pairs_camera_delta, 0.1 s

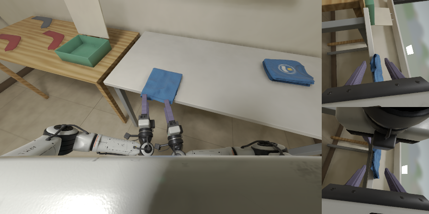R 30 -5 583, -19 -86 48, -1 -49 -87, 71. L -84 -35 602, -7 -87 49, -1 -49 -87, 70. Base. Head 0 58. Camera 1268, 0 -53 -85

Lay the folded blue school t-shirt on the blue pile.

R: position x=-1 y=-9 z=+4 rotation rx=+3.5 ry=+1.3 rz=-0.8 grip=-3 | L: position x=-1 y=-10 z=+5 rotation rx=+3.5 ry=+1.3 rz=-0.8 grip=-3 | base forward=+0 left=+0 turn_left=+0.0
